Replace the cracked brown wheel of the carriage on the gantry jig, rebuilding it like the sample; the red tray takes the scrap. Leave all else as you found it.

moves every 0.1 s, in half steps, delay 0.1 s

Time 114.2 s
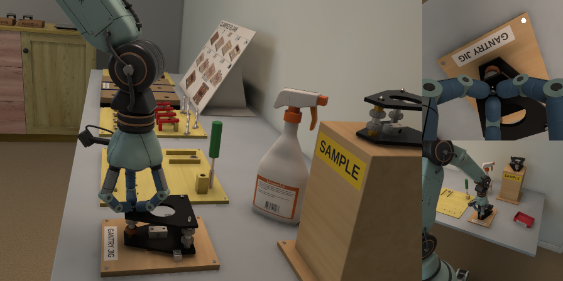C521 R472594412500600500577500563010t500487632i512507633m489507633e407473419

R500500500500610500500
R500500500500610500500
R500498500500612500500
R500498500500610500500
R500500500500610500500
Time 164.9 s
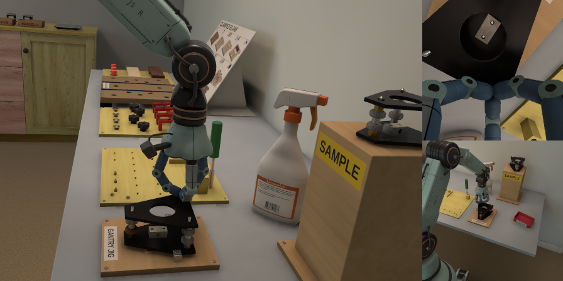C521 R492593427500600500462500592002t500491632i508504633m492505632e420483423

R500500500500388500500
R500500500500396500500t500506496i492496494m508495494
R500500500500424500500t500502499i497499498m503498498
R500500500500458500500t500499500i501501500m499501500
R500500500500482500500t500496500i503502500m497502500
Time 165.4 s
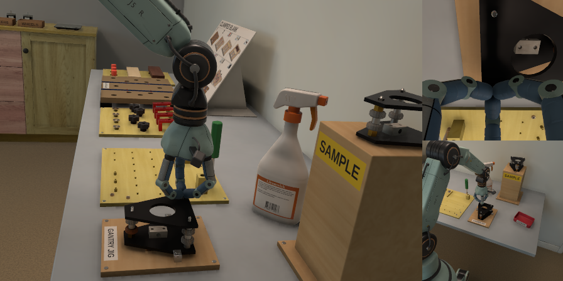C521 R492593427500600500403500524002t500491632i508504633m492505633e421483423

hold
hold
hold
R500500500500512500500
R500500500500528500500
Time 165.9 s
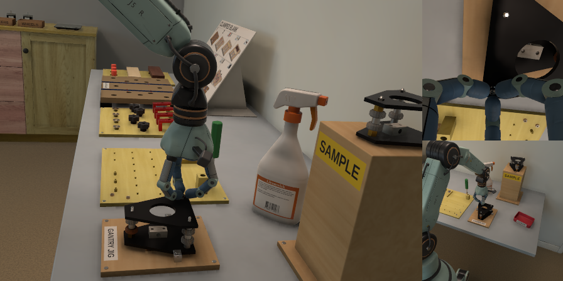C521 R492593427500600500401500516009t500487632i511506633m489506633e421483423

R500500500500562500500
R500500500500594500500
R500500500500608500500
R500500500500610500500
R500500500498610500500
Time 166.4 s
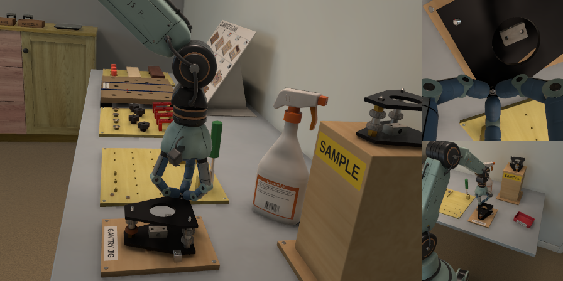C521 R492593427500600500431500573009t500487632i511506633m489506633e421483423

R500500500498610500500
R500500500500612500500
R500500500500610500500
R500500500500608500500
R500500500500610500500
